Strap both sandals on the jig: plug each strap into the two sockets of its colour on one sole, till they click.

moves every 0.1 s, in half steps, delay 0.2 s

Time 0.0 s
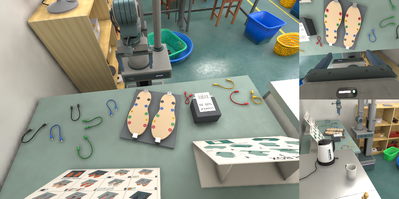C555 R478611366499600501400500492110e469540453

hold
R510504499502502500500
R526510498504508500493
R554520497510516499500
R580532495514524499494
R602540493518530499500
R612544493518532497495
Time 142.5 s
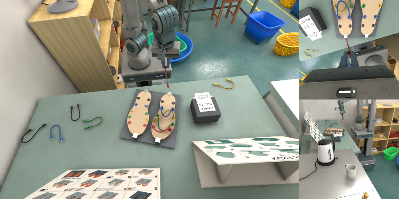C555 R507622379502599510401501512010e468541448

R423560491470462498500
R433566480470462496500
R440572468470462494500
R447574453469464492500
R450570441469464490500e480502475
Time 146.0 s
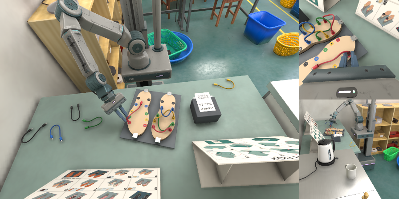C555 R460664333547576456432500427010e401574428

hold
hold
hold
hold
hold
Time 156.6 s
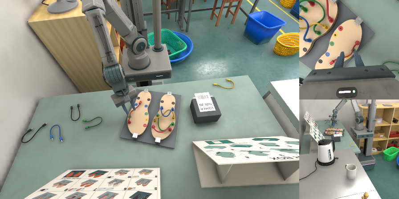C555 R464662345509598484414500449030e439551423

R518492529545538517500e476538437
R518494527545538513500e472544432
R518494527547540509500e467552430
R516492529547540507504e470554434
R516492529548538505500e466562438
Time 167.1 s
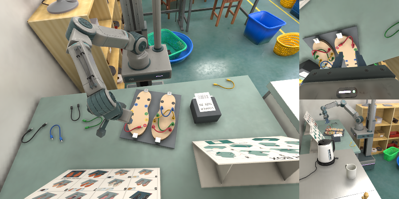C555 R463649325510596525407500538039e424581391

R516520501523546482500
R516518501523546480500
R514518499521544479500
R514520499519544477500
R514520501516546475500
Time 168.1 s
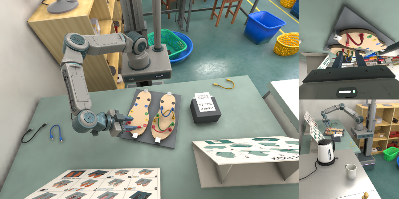C555 R470660325565571527462500592039e409596391

R504510500503522486500
hold
R500502500500504498500
hold
hold
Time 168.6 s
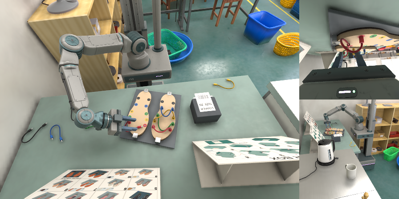C555 R472663325580559512485500599039e401600398

hold
R500500500500500500482
R502504500
R504508500
R506512502
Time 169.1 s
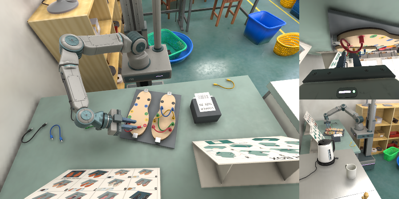C555 R472664325580559512486500599021e400600398

R506510502
R504510500
R504510500
R504512500
R506510502
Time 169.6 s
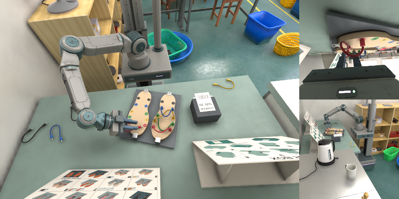C555 R473666325580559512486500599021e400601397

R506510502
R504510500
R504510500
R504510500
R504510502
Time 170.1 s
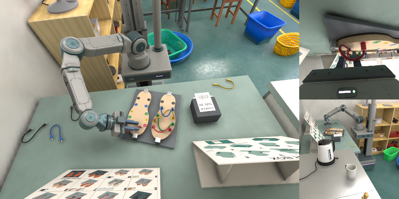C555 R474669325580559512486500599021e400603397

R504510502
R504510502
R504508502
R500500500
hold
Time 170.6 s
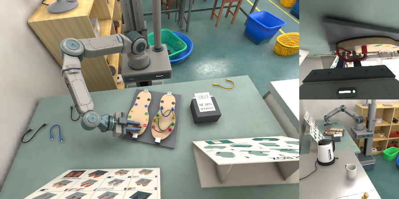C555 R475671326580558512486500599021e400604396

hold
hold
hold
hold
R500500500500500500480
hold
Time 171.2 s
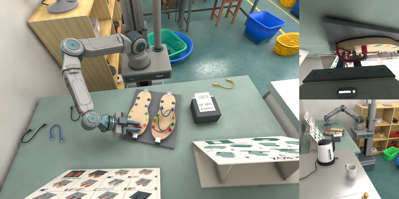C555 R475671326580559512486500599021e400604396

hold
hold
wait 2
R496492502
R492482505498500504500
R490472507497496512500
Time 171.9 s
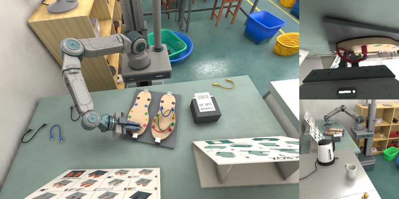C555 R475671326580558512486500599010e400604396

R495470508495490520500
R500478506494484534500
R508486503491480547500
R512492503487478553500
R514494503484476555500
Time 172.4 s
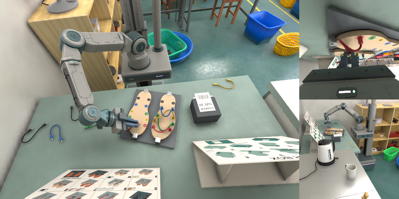C555 R473665327568572515478500598010e405594397

R512496503482476555500
R514494503479474553500
R514496503477474552500
R512494501475476552500e575446511
R512494503471476550500e563456514
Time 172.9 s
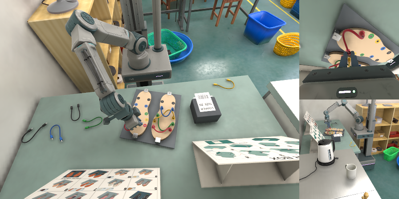C555 R476664328525596511458500591010e426575395

R512494503469476548500e547468513
R510494503467476548500e539476510
R512494501467476546500e536480506
R512496501465476544500e534484502
R512498501465478540500e530492498
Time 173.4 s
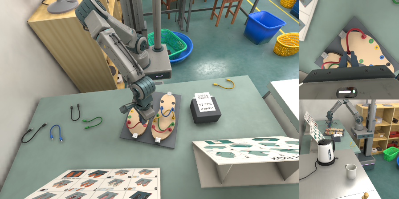C555 R479662328482597486440500580010e440565398

R508506501470482532500e526498494
R506512502477486524500e515506487
R502516500487492513500e503512482
R500516500e491516481
R500510500e491512489
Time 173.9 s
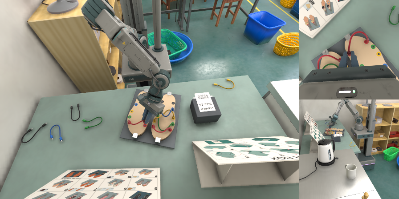C555 R482663329461582459427500569010e447563397

hold
hold
R498500500
hold
hold
hold
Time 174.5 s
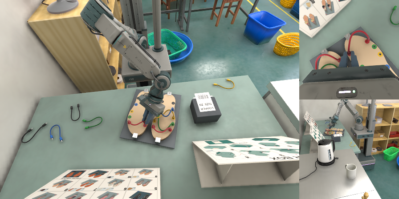C555 R482665328461582458427500568010e446566394

R500502500
R500506500498500502500
R498510500
R498512500e495510490
R498510500e489516487
R500512500e485520485
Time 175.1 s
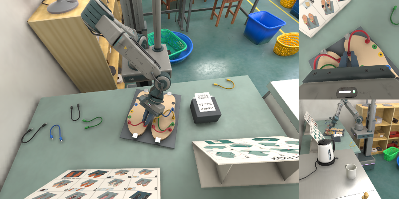C555 R481666328460581457427500568010e446566393

R500512500e487518485
R500512500e491514487
R500512500e497510490
R498516500
R498516500
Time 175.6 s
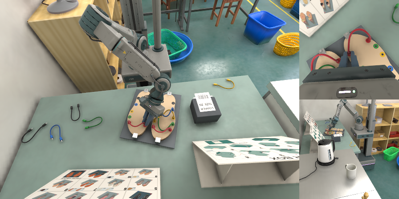C555 R481669328460581457427500568010e444570390

R498518500
R498520500
R498522500
R498526500
R498532500
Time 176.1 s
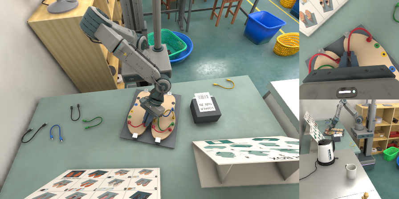C555 R481670328459580456427500568010e444571389

R498536500504500498500
R498542500
R500502498504500498500
hold
hold
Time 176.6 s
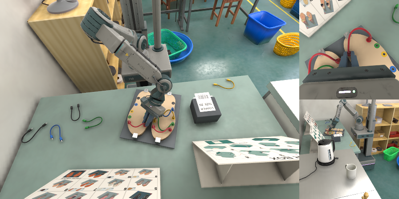C555 R481670328457578454427500569010e445572388

hold
hold
hold
R500504502502500498512
hold
R498502500502498498500
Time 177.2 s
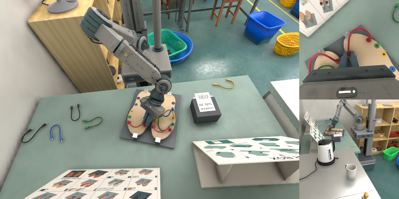C555 R481670328458580456427500569010e444571389

R500500500
R500498502
R504490504
R505476508
R507458516502500498500
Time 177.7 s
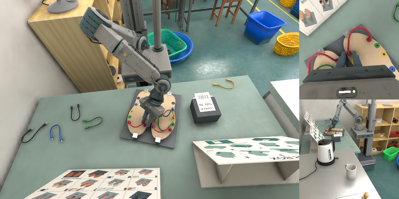C555 R482671329460581457427500568022e443571389

R508440524504500496507
R506422532506498496500
R500410536508494493506
R497402542509494491500
R495402542511494489506
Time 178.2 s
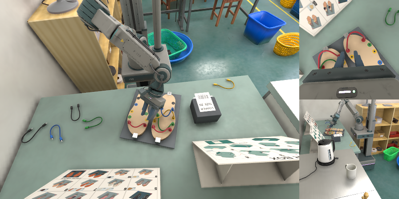C555 R483657334462583459426500567036e442564398

R497404540511494491500
R496416536509494491500
R496436528508496493500
R497460516506498496500
R498482506
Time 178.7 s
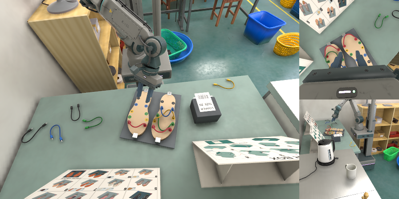C555 R482634344471589464423501563042e438553419

R500496502502500500503
hold
hold
hold
hold
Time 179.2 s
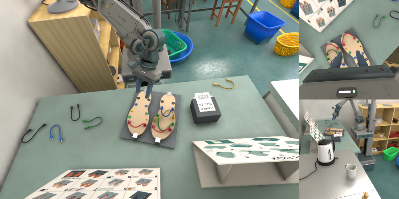C555 R482630345473590466422500563045e436553423

R500498498
R502492500498498500500
R506478500498496502500
R514458503496492504500e515486519
R522438505496488506500e526478532
R533424508495484508500e537474544
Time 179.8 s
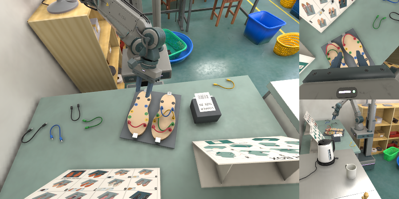C555 R483627345472589465421500561045e436552423

R545412513495480510500e547472549
R559406520495474512500e558470554
R576404529497468516500e572470557
R593410538499464520500e586474559
R611420547503460522500e598478554
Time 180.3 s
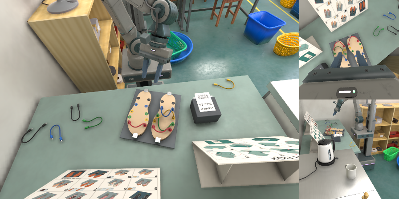C555 R494607348472585456412495547045e446546434

R628438554508454526500e607484547
R642464557514450527500e617492537
R654492560520446531500e624502526
R660518562526442530500e627512514
R658544562530440530500e624520498
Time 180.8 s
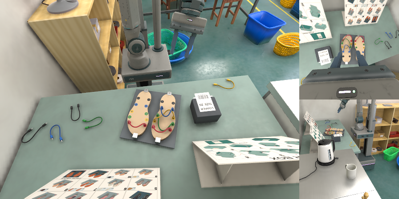C555 R524591361473583451404474510045e470541446

R654568560536440528500e619530486
R644586559542442525500e614536473
R632598558545442521500e604542463
R618602557547444517500e591546456
R602602554549448511500e579548451
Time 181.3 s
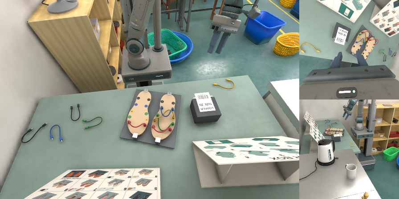C555 R563606376473589464422458453045e501547445

R585594551549454507500e569548449
R571582546546460503500e555546450
R557570540540466499500e543542453
R546558531536472498500e533536458
R534544526530478496500e524528466
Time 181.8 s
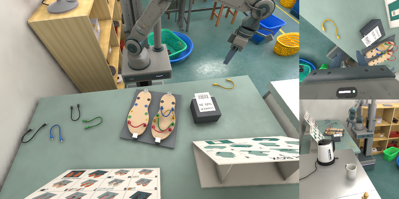C555 R586629389475596492453481414045e521559433

R523528519522484497500e516520475
R513516511512490497500
R506506506
hold
hold
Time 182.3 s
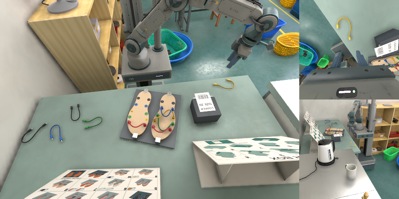C555 R593638394477597508467500406045e527566426

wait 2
R498514500504498506500
R498532500507498512500
R500562498510496523500
R500580498510494531500
R500598500512492537500
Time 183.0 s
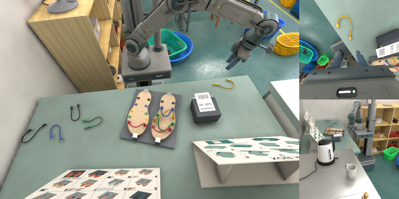C555 R593642394472595510468501405045e529568424

R498600500511492539500
R492590503510492537500
R488578503508494532500
R488554503506496524500
R490534503503498514500
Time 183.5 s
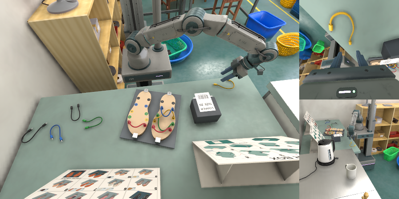C555 R592665394443580516474501403045e546592419

R494514502502498506500
hold
hold
hold
hold
R498502498500500500494
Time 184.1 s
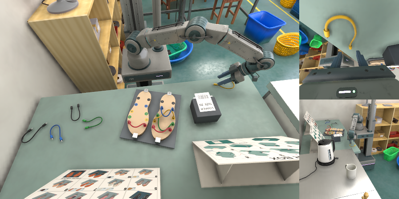C555 R590671395435574517476501403045e550602418

R498506498
R496510498
R496510498
R494510498500500500488
R494510498
R494510498
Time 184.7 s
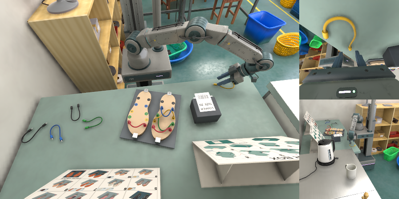C555 R590673394435574517476501403039e550602417

R496508498
R496510498500500502500
R496510498
R496510498
R496508500
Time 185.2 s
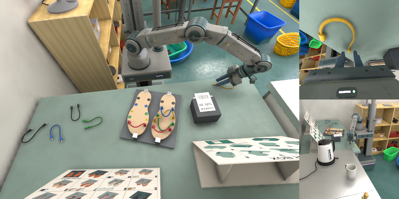C555 R588675394435574517476501403027e550602417

R496510500
R496510500
R496510500
R498508500
R498508500
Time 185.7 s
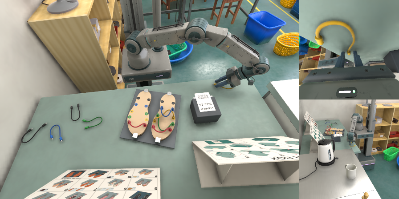C555 R588678394435574517476501403027e550603417

R500500500
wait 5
R500500500500500500474
hold
hold
hold
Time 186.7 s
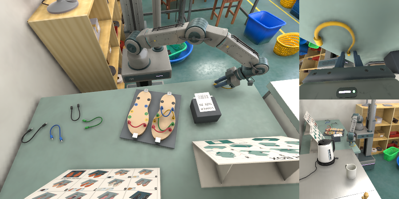C555 R587678394435574517476501403027e550603417

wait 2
R496492500500500498500
R492482501498500496500
R484466499498500494500
R480454497497502492500
R474440496497504490500
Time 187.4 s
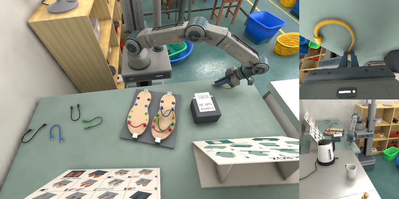C555 R587677394435575516476500403010e550600417

R468428496497504488500
R460412497495504486500
R452402497495504484500
R442400502495506482500
R434406508495506480500
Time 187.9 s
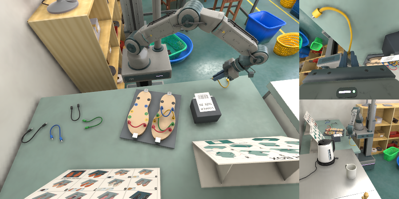C555 R580662393443581516473500404010e539582419

R427416515493506480500
R421426523493504480500
R414440532493506482500
R406450538495506482500
R399464547495506482500
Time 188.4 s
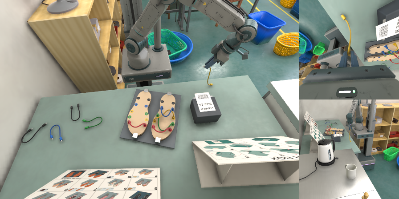C555 R563639396458590513469500405010e515557427

R393474551493506480500
R389484549493506482500
R388486541493506482500
R391490523493506482500
R396490507493506482500
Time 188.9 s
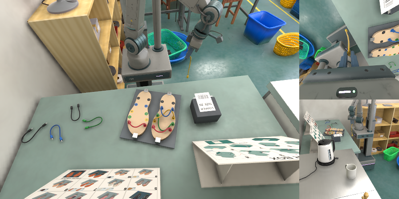C555 R538631407475596510464500407010e483542445

R399492486491506483500
R402494468491506483500e413512556
R405496450491506483500e431514543
R408500434491506483500
R411508422491506483500
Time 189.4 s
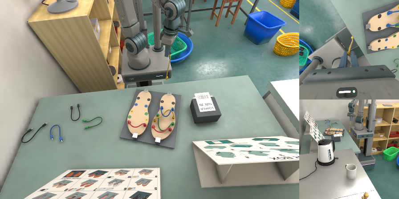C555 R511629408491600504459500409010e456542463

R413516419491506483500
R419526419489506481500
R425534423487506479500
R437542424484506477500
R449548423484506473500
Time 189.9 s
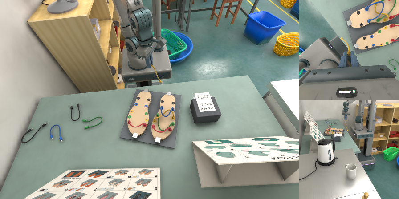C555 R489632390508600497455501411010e449544467

R467556422482506471500
R477560425482504469500
R490552437484504473500
R499538448487504479500
R503530456489504485500
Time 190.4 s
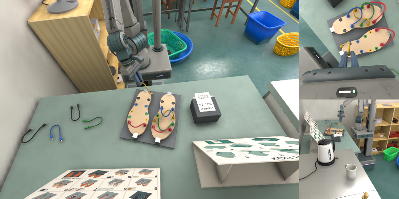C555 R478644372532593484451501413010e454542456

R503526456489502485500
R508530443485502481500
R513536429482504475500e602544369
R515542421482504473500e562552368
R517542421484502475500e530554380
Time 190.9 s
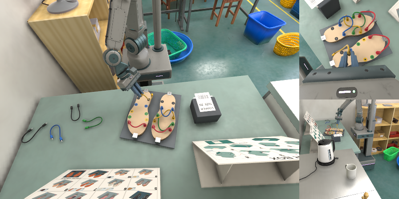C555 R479652360546585473449501414010e481544434

R516536431487502479500e512550401
R514528441489502483500
R513522453491502487500
R510516465
R506512476
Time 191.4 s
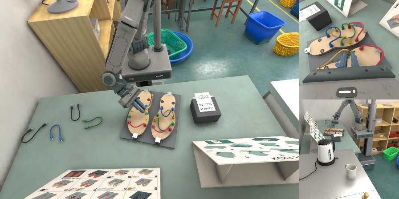C555 R482662342560571462447500415010e490556406

R505506484
R501504490
hold
hold
hold
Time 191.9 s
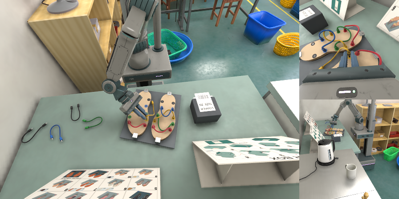C555 R483665336562568460446500416010e491561400

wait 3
R502492506
R505484514502500502500
R506474524502500504500
R508466534502500506500
R511452545505500508500
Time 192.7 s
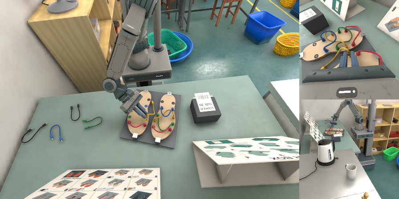C555 R484663337561569461446500416010e490559402

R513442553507500510500e479444606
R512434561507500512500e456442627
R510432567509500511500
R503434570509500511500
R494440569509500509500e345478638
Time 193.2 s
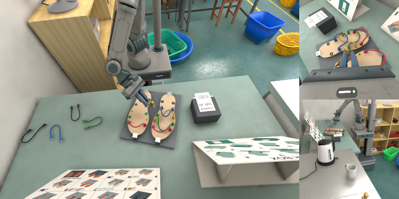C555 R487650350556575464446500416010e485547424

R488446563507500512500
R478452566507500514500
R470462568509500515500
R462482561509500513500
R457500549509500511500
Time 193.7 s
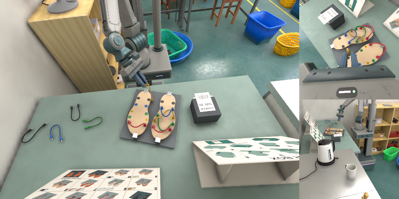C555 R484636367548582469446500416010e453543458

R458518529507500508500
R461530511
R471544488500500500500
R482550471498500496500
R497550460497500492500
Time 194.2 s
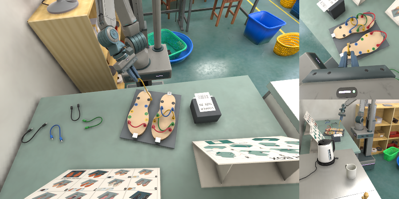C555 R474639375542586473446500416010e448545468

R505546456495500490500
R509538455495500490500
R511526457493500490500
R511518457491500493500
R510518461491500491500
